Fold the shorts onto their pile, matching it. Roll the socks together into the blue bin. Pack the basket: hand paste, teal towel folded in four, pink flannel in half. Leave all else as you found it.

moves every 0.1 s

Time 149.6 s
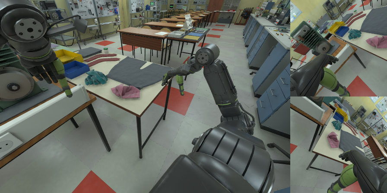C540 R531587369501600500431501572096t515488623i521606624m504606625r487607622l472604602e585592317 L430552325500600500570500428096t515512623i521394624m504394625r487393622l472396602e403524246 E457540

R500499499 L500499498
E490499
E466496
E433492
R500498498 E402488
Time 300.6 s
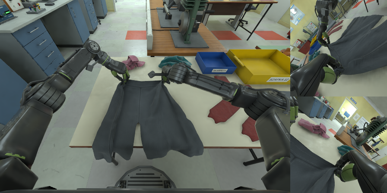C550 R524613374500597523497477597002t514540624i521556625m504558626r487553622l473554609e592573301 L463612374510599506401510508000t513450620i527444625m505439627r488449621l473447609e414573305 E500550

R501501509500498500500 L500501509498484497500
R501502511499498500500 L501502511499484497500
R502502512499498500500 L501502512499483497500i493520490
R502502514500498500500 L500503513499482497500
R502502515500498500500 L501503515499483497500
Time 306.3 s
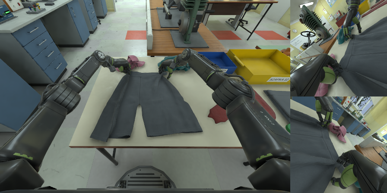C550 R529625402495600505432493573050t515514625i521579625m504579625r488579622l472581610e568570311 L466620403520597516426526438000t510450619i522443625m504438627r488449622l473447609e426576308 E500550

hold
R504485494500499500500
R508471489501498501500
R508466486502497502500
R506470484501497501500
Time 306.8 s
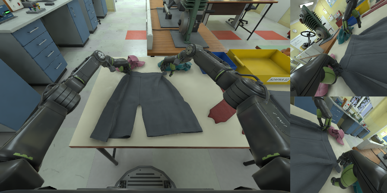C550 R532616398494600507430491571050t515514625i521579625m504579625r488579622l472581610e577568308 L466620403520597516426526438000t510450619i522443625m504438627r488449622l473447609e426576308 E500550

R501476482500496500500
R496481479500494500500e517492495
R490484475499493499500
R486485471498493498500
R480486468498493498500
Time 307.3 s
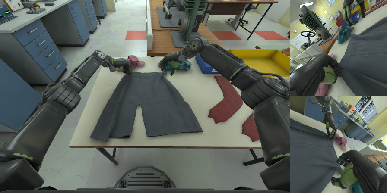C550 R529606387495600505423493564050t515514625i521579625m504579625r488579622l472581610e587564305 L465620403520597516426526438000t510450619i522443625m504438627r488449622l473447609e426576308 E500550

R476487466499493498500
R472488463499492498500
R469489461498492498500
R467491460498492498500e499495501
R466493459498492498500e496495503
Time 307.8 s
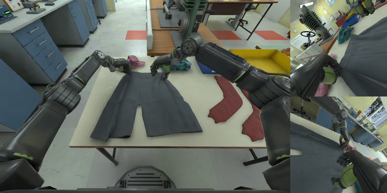C550 R514601367498600502415497552050t515514625i521579625m504579625r488579622l472581610e591562304 L465620403520597516426526438000t510450619i522443625m504438627r488449622l473447609e426576308 E500550

R466494460498492498500e494495504
R467496461498492499500
R469498464499493499500
R471499465499494499500
R472500466499495500500
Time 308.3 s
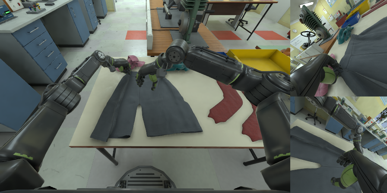C550 R497599347501600500408501540050t515514625i521579625m504579625r488579622l472581610e586561306 L466620403520597516426526438000t510450619i522443625m504438627r488449622l473447609e426576308 E500550

R472501466500496500500
R472502468500497500500
R472503468500496500500
R472505469500496500500
R473506470500497500500e480500507
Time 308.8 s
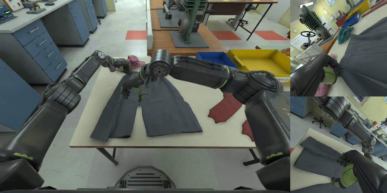C550 R481601330501600500406501533050t515514625i521579625m504579625r488579622l472581610e578562310 L466620403520597516426526438000t510450619i522443625m504438627r488449622l473447609e426576308 E500550

R473506471499497501500
R474506473500497501500
R475508473500496500500
R476508475500497500500
R477508476500497500500
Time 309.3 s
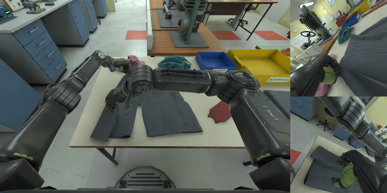C550 R467605315500600500404501528050t515514625i521579625m504579625r488579622l472581610e566564312 L466620403520597516426526438000t510450619i522443625m504438627r488449622l473447609e426576308 E500550

R480508479500497500500
R488504487
hold
hold
hold
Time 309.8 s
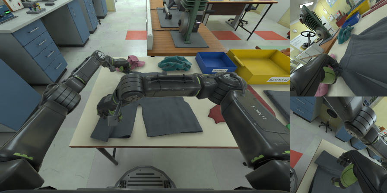C550 R462608309501600500403501525050t515514625i521579625m504579625r488579622l472581610e560566313 L466620403520597516426526438000t510450619i522443625m504438627r488449622l473447609e426576308 E500550

hold
R501500499
R501500500
hold
R501499500
hold
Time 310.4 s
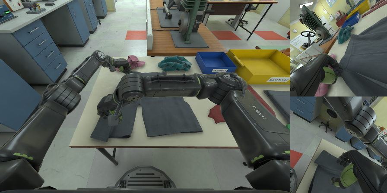C550 R462608310501600500403501525050t515514625i521579625m504579625r488579622l472581610e560566313 L466620403520597516426526438000t510450619i522443625m504438627r488449622l473447609e426576308 E500550

hold
R496506498500499500500
R492513498500498501500
R491518498500497501500
R491519498501497500500
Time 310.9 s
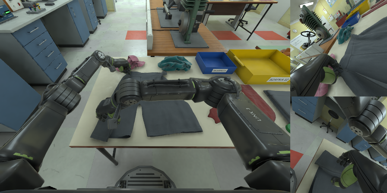C550 R458614309500600500402500522050t515514625i521579625m504579625r488579622l472581610e558569312 L466620403520597516426526438000t510450619i522443625m504438627r488449622l473447609e426576308 E500550

R493520498501497500500
R496520498500497501500
R498519498500497501500
R500517498
R500510499500499500500
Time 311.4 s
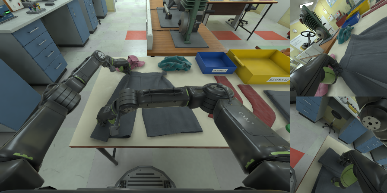C550 R456625309500600500402500518050t515514625i521579625m504579625r488579622l472581610e556576311 L466620403520597516426526438000t510450619i522443625m504438627r488449622l473447609e426576308 E500550

hold
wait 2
Rt500505500i500499500m500499500r500494500l501494500
Rt500510499i500496500m500498500
R501499499t500505500i500498500m500499500
Rt500509499i500495500m500497500r500497500l500497500
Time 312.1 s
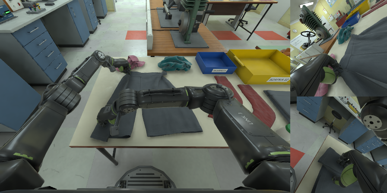C550 R456625309500600500401500517041t515521624i521576625m504578625r488574622l473576610e556576311 L466620403520597516426526438000t510450619i522443625m504438627r488449622l473447609e426576308 E500550

Rt500499500i500499500m500499500
Rt500505499i500496500m500498500r500498500l500498500
Rt500497500i500499500m500497500r500501500l500501500
Rt500503500i500497500m500499500r500498500l500498500
Rt500508499i500495499m500498500r500497500l500497500
Rt501515497i500492498m500497499
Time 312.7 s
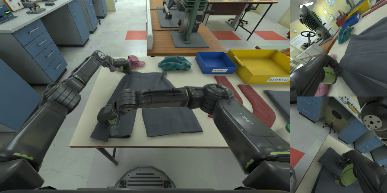C550 R456625309500600500401500517032t515525624i521572625m504575625r488571622l473573610e556576311 L466620403520597516426526438000t510450619i522443625m504438627r488449622l473447609e426576308 E500550

Rt501516496i500491498m500495499r500497500l500497500
Rm500495499r500497500l500497500
Rt500507499i500496500m500496500
Ri500497500m500497500r499497500l500497500
Rt500503500i500497500m500497500r499497500l500497500
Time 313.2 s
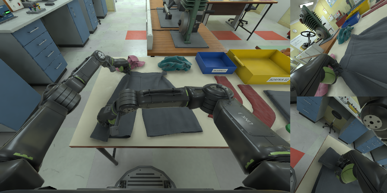C550 R456625309500600500401500517008t516542620i521562624m504568624r488566622l473569610e556576311 L466620403520597516426526438000t510450619i522443625m504438627r488449622l473447609e426576308 E500550

Rt500504499i500496499m500496499r500496500l500496500
Ri500496500r500496500l500496499
Rt500503499m500497500
Rt500503499i500497499m500498500r500498500l500498500
Rt500504499i500496499m500498500r500498500l500498500
Rm500498500r500498500
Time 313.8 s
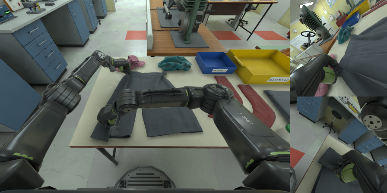C550 R456625309500600500401500517001t516544620i521559624m504563624r487561622l472563609e556576311 L466620403520597516426526438000t510450619i522443625m504438627r488449622l473447609e426576308 E500550

hold
Rt500505499i499495499m500498500r500498500l500498500
Rm500498500
Ri499494498
Rt501506498i500493498m500498500r500498500l500498500
hold
Rm500498500
Rt500507498i500492498r500499500l500499500
R502496499r500499500
R503491499l500499500
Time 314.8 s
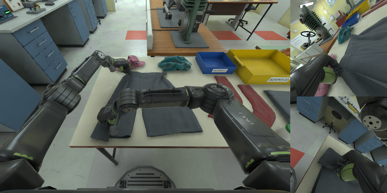C550 R457624309500600500401500517000t516545622i521559625m504559624r487557622l472558609e556576311 L466620403520597516426526438000t510450619i522443625m504438627r488449622l473447609e426576308 E500550

R505487499t500508497i499491497m500498500r500498500l500498500
R505486499e504489503
R505485500t500509497
R505485499i499490497m500498499r500499500
R504489499l500499500
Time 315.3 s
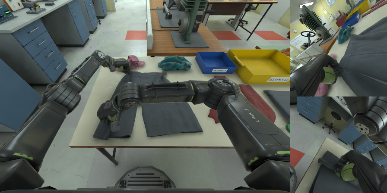C550 R459617309500600500401500517000t516546622i521559626m504557624r487555622l472556609e558571312 L466620403520597516426526438000t510450619i522443625m504438627r488449622l473447609e426576308 E500550

R503495499t501509496r500499500
R501498499501499500500r500498500
Rm500498500
R500499499500500500500
Rt501510496
Ri500489496l500499500
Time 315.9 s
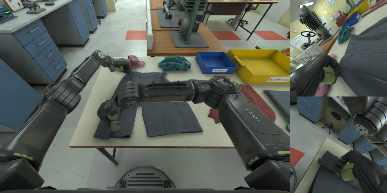C550 R459617309500600500401500517000t516545622i521559626m504556624r487553622l472555609e559570312 L466620403520597516426526438000t510450619i522443625m504438627r488449622l473447609e426576308 E500550

hold
R502498499
R506491499500500501500 L503495498
R510483500501500502500 L504491496500500501500
R514477500501500503500 L505488495
R516475500501500504500 L506488495499500501500
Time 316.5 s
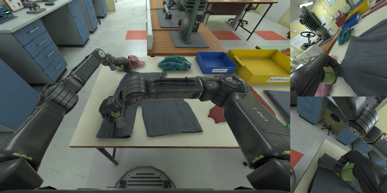C550 R463609309496600501402496517000t516545622i521559626m504556624r487553622l472555609e563568312 L467617402519597516426525438000t510450619i522443625m504438627r488449622l473447609e424576308 E500550

R517474500501500504500 L506488495
R517474500500500504500 L506487495499500501500e496492501
R516474501500500504500 L506488495499500502500
R516475501501500504500 L505488495
R515477500501500503500 L505489495499500501500
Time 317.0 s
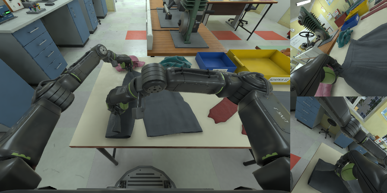C550 R471596310488599502402488517000t516545622i521558626m504556624r487553622l472555609e574563310 L469612400516598514425522437000t510450619i522443625m504438627r488449622l473447609e421573308 E500550

R512479499500500503500 L504489496
R508486499
L501497498
hold
hold
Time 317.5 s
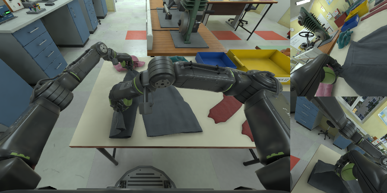C550 R474592310487599502402486517000t516545622i521558626m504556624r487553622l472555609e579561309 L470610399516598514425521437000t510450619i522443625m504438627r488449622l473447609e421572308 E500550

R500499499
hold
hold
hold
hold
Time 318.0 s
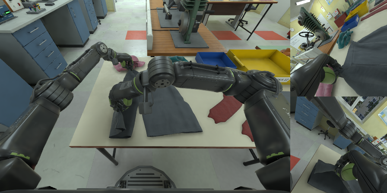C550 R474592310487599502402486517000t516545622i521558626m504556624r487553622l472555609e578561310 L470610399516598514425521437000t510450619i522443625m504438627r488449622l473447609e421572308 E500550

hold
B500499500
B501491500
B504476500
B507461500
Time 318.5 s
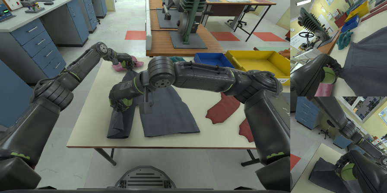C550 R475592311487599502402487517000t516545622i521558626m504556624r487553622l472555609e579561310 L472610400517598514425522437000t510450619i522444625m504438627r488449622l473447609e422572308 E500550

B509452500
B509451500
B507456501
B505469501
L495498497 B502486500
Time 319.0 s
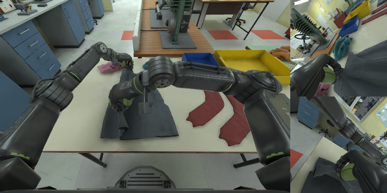C550 R473592310486599502402486517000t516545622i521558626m504556624r487553622l472555609e575561309 L469610399516598514425521437000t510450619i522443625m504438627r488449622l473447609e418572307 E500550

hold
hold
hold
hold
L504498499500500501500
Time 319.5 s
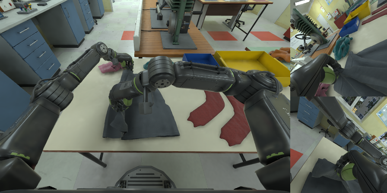C550 R474592310487599502402487517000t516545622i521558626m504556624r487553622l472555609e579561310 L471610399516598513425521437000t510450620i522444625m504438627r488449622l473447609e421572308 E500550

hold
hold
hold
hold
hold
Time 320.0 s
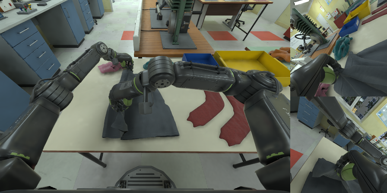C550 R474592310487599502402486517000t516545622i521558626m504556624r487553622l472555609e579561310 L470610399516598513425521437000t510450620i522444625m504438627r488449622l473447609e421572308 E500550

hold
hold
R512500500500499502500 L506499498
R524501500501498503500 L512499498
R530502501501498504500 L516499498499500501500
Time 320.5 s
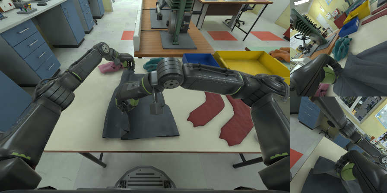C550 R480592311484599502403483515000t516545622i521558626m504556624r487553622l472555609e585563307 L474610399516598513425520437000t510450620i522444625m504438627r488449622l473447609e422572308 E500550

R531504501501498505500 L516499498
R531506502501498505500 L515499498
R531508502501498504500 L515500498500500501500
R531510501500497505500 L515501499
R530511501500497505500 L514501499
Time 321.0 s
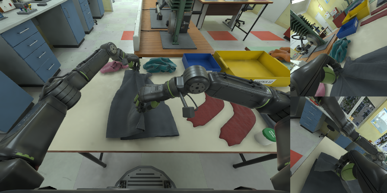C550 R497597312474597502404474511000t516545622i521558626m504556624r487553622l472555609e603568294 L482611399514598512425519437000t510450620i522444625m504438627r488449622l473447609e427572310 E500550

R530512502501498505500 L514502498499500501500
R528513502501497505500 L513502498
R526515502501497505500 L513504499
R524517502500497504500 L512506499500500501500
R523520502500497504500e513506478 L511507498499500501500
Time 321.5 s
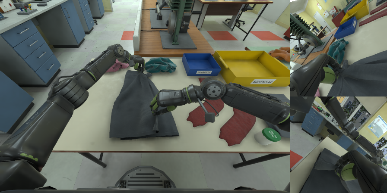C550 R511605314465594502406465506000t516545622i521558626m504556624r487553622l472555609e615573279 L489614399512599511424516437000t510450620i522444625m504438627r488449622l473447609e433571311 E500550

R521522502500497504500e511506480 L510508499499500501500
R519523502501497503500e507508484 L509509499
R517524502501497503500e504510486 L509510498500500501500
R515524501500497503500e503510488 L507511498
R512521501501498503500e501509491 L506509499499500500500
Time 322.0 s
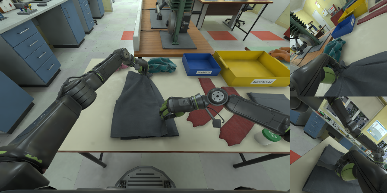C550 R521619315459591500409459501000t516545622i522558626m504556624r487553622l472555609e618577270 L493620399511599510424514436000t510450620i522444625m504438627r488449622l473447609e440572311 E500550

R507512501501499502500 L503505499
R502503500
hold
hold
L499499498
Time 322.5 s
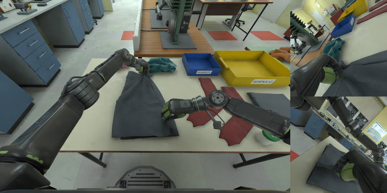C550 R522621315458591500409458500000t516545622i521558626m504556624r487553622l472555609e619579268 L494621399511599509424514436000t510450620i522444625m504438627r488449622l473447609e443572311 E500550

hold
R498499499
hold
R498498500
hold
R499499499
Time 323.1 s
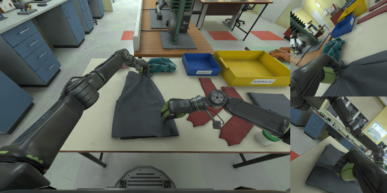C550 R521621315458591500409458500000t516545622i522558626m504556624r487553622l472555609e618579269 L494621399511599509424514436000t510450620i522444625m504438627r488449622l473447609e442572311 E500550

hold
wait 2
R502500500500500499500 L497500499500500501500
R505502500500500498500 L496501499
R506502500500499498500 L496502498499500501500
R506502499500499497500 L496503498499499502500
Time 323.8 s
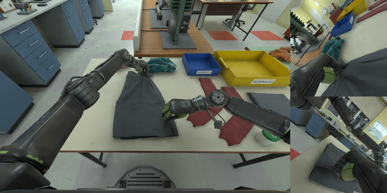C550 R524622316460592500408460499000t516545622i522558626m504556624r487553622l472555609e619578268 L493622399509599508424512436000t510450620i522444625m504438627r488449622l473447609e443572311 E500550

R506502499500500497500 L496502498
R505502499 L496501498499500501500
R503501499500500499500 L497501498
R501500500500500499500
hold
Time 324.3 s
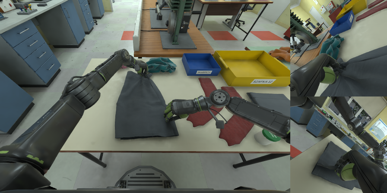C550 R526623316462593500407462500000t516545622i522558626m504556624r487553622l472555609e619577268 L492623399508599507424510436000t510450620i522444625m504438627r488449622l473447609e443572311 E500550

R499499499
hold
Lt510474484i498521490
Rt500503498i499494498m500502500r500504500l500504501 Lt508484492i498514494m500512494r500496500l499496500
Rt499491501i499502499m500508501r500508500l500508501 Lt507506501i499500498m500502496r500489500l498489500
Rt499482502i500508500m500511501r500513500l500512500 Lt506522505i500491500m500495498r500485500l499486500
Rt499482502i500510500m500510501r500511500l500508500 Lt507526505i500489500m501495498r500487500l500490500
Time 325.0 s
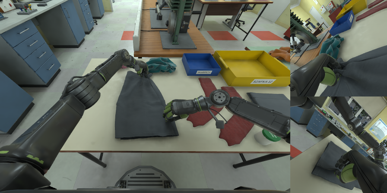C550 R526623316462593500407462500014t515534624i521562625m504564625r487562622l472564610e619577268 L492623399508599507424510436009t513461622i521438625m504436625r488437622l471436610e443572311 E500550

Ri500508501r500508500l501507499 Lt506524504i500490500m501494499r500492500l501493500
Rt500495500i500503500l501505500 Lt504516501i500495500m500497500l501496500
Rt500499500 Lt503511500i500499500m500499500r500499500
Lt502507500
Lt499493500r500504500l500503500
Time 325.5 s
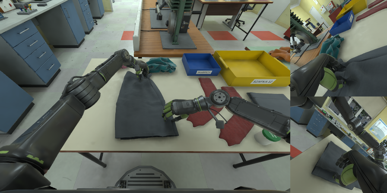C550 R526623316462593500407462500026t515526624i521567625m504568625r487568622l473570610e619577268 L492623399508599507424510436034t517481624i521432625m504432625r488432622l472430610e443572311 E500550

Lt499479497i500506499m500503499
Lt501466490i499513496m500507497
Lt503465486i499516495m500508497
Lt502481493i500510497m500506499r500502500l500503500
Lt500496500i500504500m500501501r500503500
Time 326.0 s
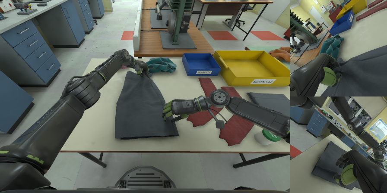C550 R526623316462593500407462500026t515526624i521568625m504568625r487568622l473570610e619577268 L492623399508599507424510436001t517455619i521438624m504439623r488437622l472435610e443572311 E500550

L498499498t500502502i500503500r500503500l500503500
Lt499504502i500503500m500500501r500504500l500503500
L498499499t499505502i500502500r500504500l500504500
Lt499505502i500501500
Lt499505502
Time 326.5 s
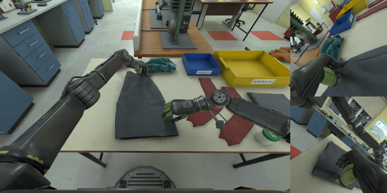C550 R526623316462593500407462500026t515526624i521568625m504568625r487568622l473570610e619577268 L492623399508599507424510436008t515462623i521439625m504438624r488442622l472440610e443572311 E500550

Li500499500
Lt500503501r500501500
Lm500500501
R500499499t500495500i500505500m500505500r500505500l500505500 L500498498t500502501
R506496499500501498500t500491500i500509500m500509500r500509500l500509500 L505493495t500505501i500497501m500497501r500496500l500497500
R514492500500503495500m500508500 L511487492t500512501i500491501m500491500r500490500l500490500
R514485501500507493500 L509480489501498500500t500517501i500487501m500486500r500486500l500487500
R511479501499510493500 L502475489501496500500t500514500i500489500l499485500
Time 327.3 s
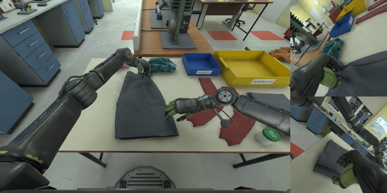C550 R531620316468595501405468505043t515518624i521576625m504576625r487576622l473579610e622573265 L495618396507599507425510435029t515474625i521431626m504430625r488434622l472432610e439572311 E500550

R507474503499513493500 L497474488500495499500r500489500l501489500e475493500
R505473505499514493500 L496475487500495499500e477490501
R503478506498515494500 L496480485499494500500i500499500
R502486506498516495500 L495486483499493500500
R501490507498516496500 L493491481499491500500
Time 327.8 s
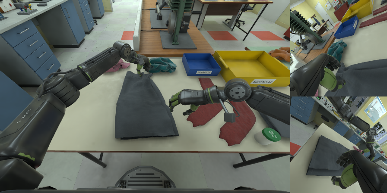C550 R535609320481598506407480531044t515517624i521576625m504576625r487577622l473579610e625566264 L494607389506599508432510427043t515482624i521424626m504424625r487423622l473421610e425569310 E500550

R501492509497517496500 L490493479498490501500
R501493510497517497500 L488494477498489501500
R500493511497517497500 L486494476498489501500
R500493512497518497500 L484494474498489500500
R501494513497518497500 L482495472497489500500
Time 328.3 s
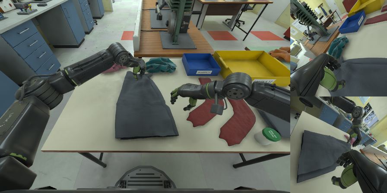C550 R536605326489599505421488560044t515517624i521576625m504576625r487577622l473579610e623565268 L487605377504600506449507415043t515482624i521424626m504424625r487423622l473421610e412568306 E500550

R500495513497517497500e494498514 L480496471497490501500
R500495514498517497500 L478496470498490501500
R500495515498517497500 L477496469498490501500e476496488
R500496514498516497500 L476497469498490501500
R499497515498515497500 L476497469498491501500
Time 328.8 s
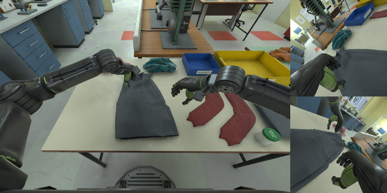C550 R537603334496600503443495582044t515517624i521576625m504576625r487577622l473579610e619565276 L475603360501600503466503406043t515482624i521424626m504424625r487423622l473421610e399568299 E500550

R499498515498514498500 L476498469498492501500
R499499514498513498500 L476498470498492501500
R500499513498512498500 L478499471498492501500
R499498508499508498500 L486499481
L495499493499499500500
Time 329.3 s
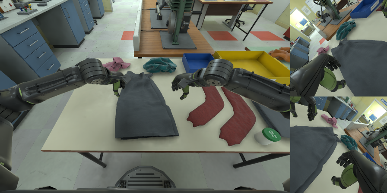C550 R537603341500600500463500593044t515517624i521576625m504576625r487577622l473579610e614566284 L464603346500600501479501402043t515482624i521424626m504424625r487423622l473421610e389568291 E500550

hold
R501500499
hold
hold
hold
L501499500
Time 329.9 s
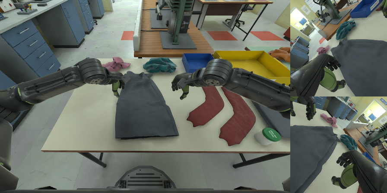C550 R537603341500600500463500593044t515517624i521576625m504576625r487577622l473579610e614566284 L464603346500600500479500402043t515482624i521424626m504424625r487423622l473421610e389567291 E500550

hold
R501499499
hold
hold
R491502503500501500500t500498500i500502500m500502500r500502500l500502500 L497502499500498500500t500506500i500494500m500494500r500494500l500494499
